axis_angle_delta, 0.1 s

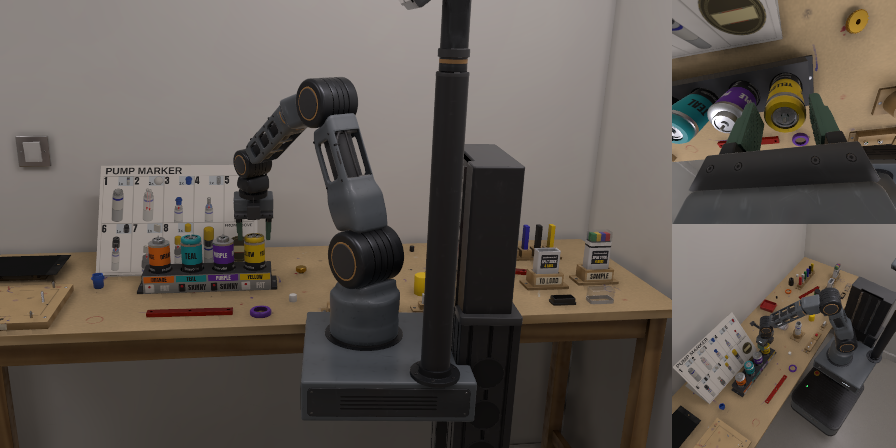R 321 -363 136, 2 -14 -99, -99 -11 0, 58. Base. Camera 131 1247 647, -1 -96 -29, -100 1 1

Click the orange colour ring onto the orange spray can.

position: -0.6 -0.2 2.7
base: 0.0 0.0 0.0
